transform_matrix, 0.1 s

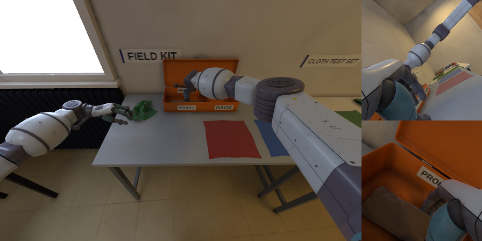R 979 -46 854, -10 0 -99, 99 0 -10, 66, tips 21 15 153, 30 101 154, 5 101 155. L 713 302 935, 10 -69 -72, -10 71 -70, 30, tips 21 -33 153, 30 -83 154, 6 -83 154. Base. Head 0 45. Camera 196 0 1448, 71 0 -71, 0 -100 0
right matrix: -0.001 0.995 -0.102 0.979 1.000 0.001 0.003 -0.046 0.003 -0.102 -0.995 0.854; gripper: 0.066; thumb: 0.021 0.015 0.153; index: 0.030 0.101 0.154; middle: 0.005 0.101 0.155
left matrix: -0.990 -0.101 0.097 0.713 -0.140 0.709 -0.691 0.302 0.001 -0.698 -0.716 0.935; gripper: 0.030; thumb: 0.021 -0.033 0.153; index: 0.030 -0.083 0.154; middle: 0.006 -0.083 0.154
base: 0.000 0.000 0.000
head: 0.001 0.786

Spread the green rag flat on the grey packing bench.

right matrix: -0.001 0.995 -0.102 0.979 1.000 0.001 0.003 -0.045 0.003 -0.102 -0.995 0.861; index: 0.030 0.101 0.155
left index: 0.030 -0.082 0.154
